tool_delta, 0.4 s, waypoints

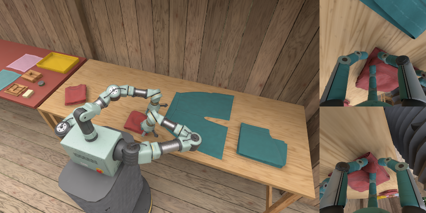R -144 1189 844, -34 92 19, -93 -31 -18, 30, tips 0 -22 147, 20 12 147, -21 12 147. L -90 1188 995, -15 99 5, 62 13 -78, 30, tips 0 22 147, 19 -11 147, -22 -13 148. Base. Camera 1226, -2 74 67, 100 3 0

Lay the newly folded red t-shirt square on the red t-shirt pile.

R494506474511508503499t500500500i499500500m501500500 L503492474492504496498t500500500i501500500m502501499 B500500500
